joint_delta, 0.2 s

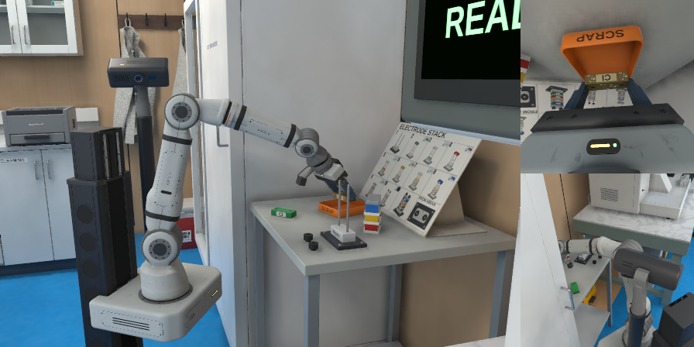R joints -24 6 105 27 34 -42, 557 284 63, 43 47 -77, -74 67 0, 71. Torso joints 223. Base. Camera 776 -1106 430, -33 92 -21, 94 34 -2

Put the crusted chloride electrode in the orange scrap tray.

R504507523532480456491 B500500500
